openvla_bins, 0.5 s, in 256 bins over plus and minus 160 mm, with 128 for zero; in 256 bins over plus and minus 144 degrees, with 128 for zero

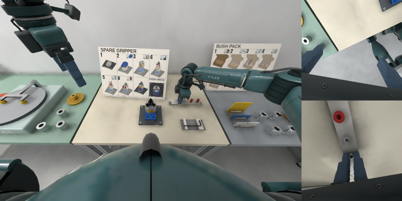R 179 1 626, -1 66 75, 0 75 -66, 9. L -239 -81 303, -2 67 74, 76 49 -43, 110. Base. Head 0 48. Camera 1345, 0 -67 -74

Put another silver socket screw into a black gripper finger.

118 113 105 128 127 127 1 128 128 128 128 128 128 255 128 128 128 128 128
